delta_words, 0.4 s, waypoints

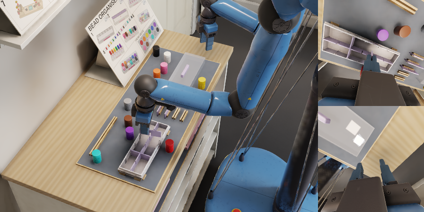R 195 1263 1572, 0 100 0, -37 0 93, 46. L -59 1253 1074, -4 100 3, 19 -2 98, 2. Base. Camera 1344, -1 72 69, 100 1 0

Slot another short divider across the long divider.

L left 18 down 16 near 21 cw 12 tipleft 3 close 2 B500500500
